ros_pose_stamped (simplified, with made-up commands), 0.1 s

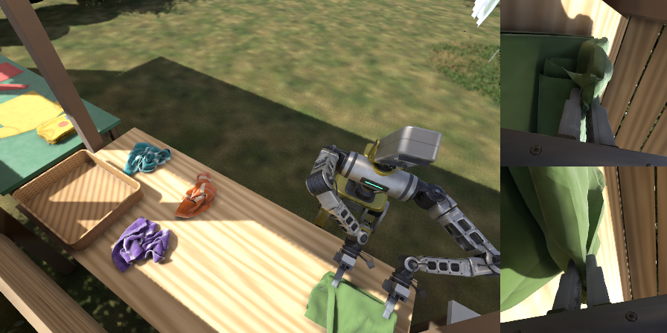R 519 2 905, 86 -4 -51, 51 -2 86, 8. L 528 200 904, 86 -5 -50, 50 -2 86, 7. Base. Camera 974 -192 1936, -59 -28 -75, -49 87 6
right_pose: {position: {x: 0.5187, y: 0.0023, z: 0.9053}, orientation: {x: 0.627, y: 0.599, z: 0.343, w: 0.360}}
right_gripper: {position: 0.0076}
left_pose: {position: {x: 0.5280, y: 0.1996, z: 0.9040}, orientation: {x: 0.628, y: 0.598, z: 0.341, w: 0.363}}
left_gripper: {position: 0.0075}
base: {forward: 0.0000, left: 0.0000, turn_left: 0.000}

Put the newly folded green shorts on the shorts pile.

right_pose: {position: {x: 0.5045, y: 0.0025, z: 0.8920}, orientation: {x: 0.624, y: 0.596, z: 0.348, w: 0.365}}
right_gripper: {position: 0.0063}
left_pose: {position: {x: 0.5142, y: 0.2008, z: 0.8910}, orientation: {x: 0.624, y: 0.596, z: 0.350, w: 0.364}}
left_gripper: {position: 0.0064}
